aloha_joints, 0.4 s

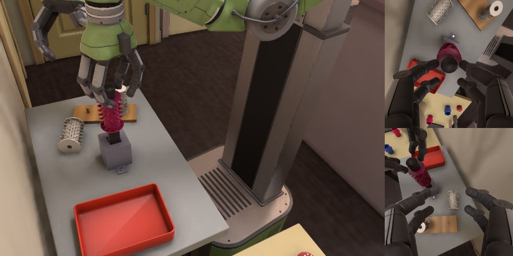R joints 3 -19 53 77 73 -110 68, 528 -70 221, 31 59 -74, 88 -47 0, 59, tips 18 -38 147, 18 37 146, -18 37 146, -18 -37 146. L joints -16 -3 50 70 111 158 143, 493 83 204, 0 0 -100, -96 -29 0, 33, tips 18 25 147, 18 -25 147, -18 -24 146, -18 24 146. Torso joints 804. Base. Camera 682 576 591, -46 -58 -67, -82 56 7
[-0.271, -0.052, 0.864, 1.221, 1.935, 2.766, 2.502, 0.26, 0.018, 0.025, 0.147, 0.018, -0.025, 0.147, -0.018, -0.024, 0.146, -0.018, 0.024, 0.146, 0.054, -0.324, 0.921, 1.348, 1.275, -1.926, 1.185, 0.46, 0.018, -0.038, 0.147, 0.018, 0.037, 0.146, -0.018, 0.037, 0.146, -0.018, -0.037, 0.146, 0.804, 0.000, 0.000, 0.000]

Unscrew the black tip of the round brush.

[-0.270, -0.048, 0.986, 1.029, 2.080, 2.594, 1.662, 0.26, 0.018, 0.024, 0.147, 0.018, -0.024, 0.147, -0.018, -0.025, 0.147, -0.018, 0.024, 0.147, 0.054, -0.324, 0.921, 1.349, 1.275, -1.926, 1.185, 0.46, 0.018, -0.037, 0.147, 0.018, 0.037, 0.146, -0.018, 0.037, 0.146, -0.018, -0.037, 0.146, 0.803, 0.000, 0.000, 0.000]
